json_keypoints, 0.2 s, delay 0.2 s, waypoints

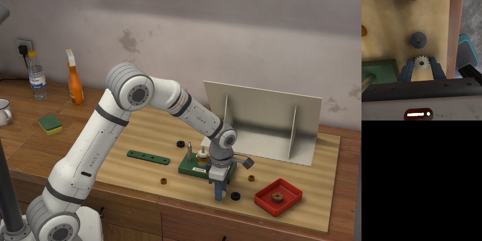R 554 176 25, 0 0 -100, -52 -85 0, 38. Base. Camera 230 -961 1077, 15 82 -55, 98 -19 -2
{"arm": {"points": [554.6, 175.7, 144.9, 569.7, 200.3, 24.9, 539.2, 150.9, 25.0]}, "base": [0.0, 0.0, 0.000]}

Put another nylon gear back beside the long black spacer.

{"arm": {"points": [554.6, 175.2, 144.5, 566.6, 195.2, 24.5, 542.1, 155.9, 24.5]}, "base": [0.0, 0.0, -0.001]}
